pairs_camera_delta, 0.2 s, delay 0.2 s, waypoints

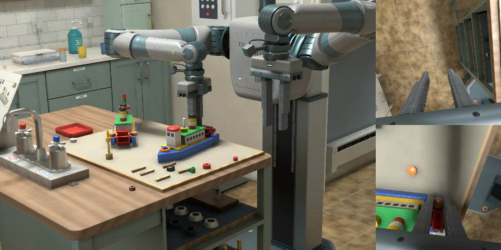R 27 9 1987, 3 96 27, 64 -22 74, 20. L 221 -5 1466, 3 96 27, -65 -19 74, 40. Base. Camera 611, -3 -96 -27

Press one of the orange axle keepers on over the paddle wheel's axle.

R: position x=+0 y=+3 z=+1 rotation rx=+0.2 ry=+0.0 rz=+0.1 grip=-20 | L: position x=-1 y=+0 z=-1 rotation rx=+0.1 ry=-0.3 rz=+0.1 | base forward=+0 left=+0 turn_left=+0.0
